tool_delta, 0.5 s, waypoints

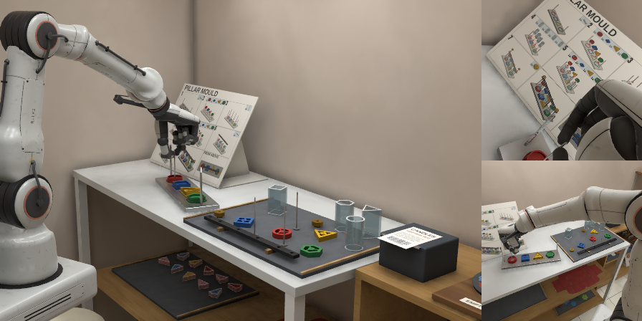R -193 461 1930, 6 99 12, 52 -14 85, 0, tips 24 50 154, 26 79 157, 10 63 92, -14 60 82, -31 58 74. Base. Camera 1350, 0 24 97, 100 0 0

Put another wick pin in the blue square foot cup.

R500500500500500500515t500491500i499513499m499499513r500500508l501497508 B500499500
